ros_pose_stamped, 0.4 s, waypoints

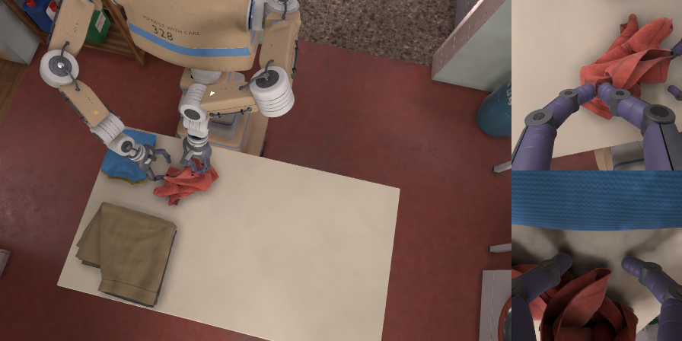R 436 -38 17, 0 39 -92, -100 0 0, 48, tips 0 -33 146, 0 32 146. L 447 113 171, 36 -6 -93, -17 -98 0, 0, tips 0 9 146, 0 -8 147. Base. Camera 710 370 1263, -27 -6 -96, -24 97 0
right_pose: {position: {x: 0.4363, y: -0.0381, z: 0.0167}, orientation: {x: -0.693, y: 0.693, z: 0.143, w: 0.141}}
right_gripper: {position: 0.0478}
right_thumb: {thumb_x: 0.0000, thumb_y: -0.0325, thumb_z: 0.1462}
right_index: {index_x: 0.0000, index_y: 0.0319, index_z: 0.1464}
left_pose: {position: {x: 0.4473, y: 0.1129, z: 0.1711}, orientation: {x: 0.978, y: -0.086, z: 0.188, w: 0.017}}
left_gripper: {position: 0.0000}
left_thumb: {thumb_x: 0.0000, thumb_y: 0.0086, thumb_z: 0.1464}
left_index: {index_x: 0.0000, index_y: -0.0077, index_z: 0.1475}
base: {forward: 0.0000, left: 0.0000, turn_left: 0.000}

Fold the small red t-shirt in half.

right_pose: {position: {x: 0.4360, y: -0.0180, z: 0.0160}, orientation: {x: -0.693, y: 0.693, z: 0.143, w: 0.141}}
right_gripper: {position: 0.0482}
right_thumb: {thumb_x: 0.0000, thumb_y: -0.0327, thumb_z: 0.1462}
right_index: {index_x: 0.0000, index_y: 0.0322, index_z: 0.1463}
left_pose: {position: {x: 0.4473, y: 0.1128, z: 0.1712}, orientation: {x: 0.978, y: -0.086, z: 0.188, w: 0.017}}
left_thumb: {thumb_x: 0.0000, thumb_y: -0.0081, thumb_z: 0.1384}
left_index: {index_x: 0.0000, index_y: 0.0156, index_z: 0.1351}
base: {forward: 0.0002, left: 0.0002, turn_left: 0.000}
